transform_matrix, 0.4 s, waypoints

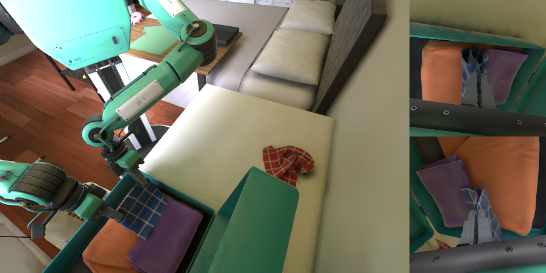R 658 -182 914, 31 31 -90, -82 -39 -42, 3. L 601 -82 913, 42 11 -90, 78 47 42, 3. Base. Camera 935 -23 1450, -54 30 -79, 55 83 -6
right matrix: 0.481 -0.820 0.309 0.658 -0.867 -0.393 0.306 -0.182 -0.130 -0.416 -0.900 0.914; gripper: 0.003
left matrix: -0.467 0.778 0.421 0.601 0.877 0.469 0.107 -0.082 -0.114 0.419 -0.901 0.913; gripper: 0.003
base: 0.000 0.000 0.000

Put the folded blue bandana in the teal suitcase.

right matrix: 0.470 -0.801 0.370 0.633 -0.874 -0.365 0.321 -0.196 -0.122 -0.474 -0.872 0.891; gripper: 0.004
left matrix: -0.475 0.750 0.460 0.574 0.874 0.463 0.148 -0.095 -0.102 0.472 -0.876 0.891; gripper: 0.004
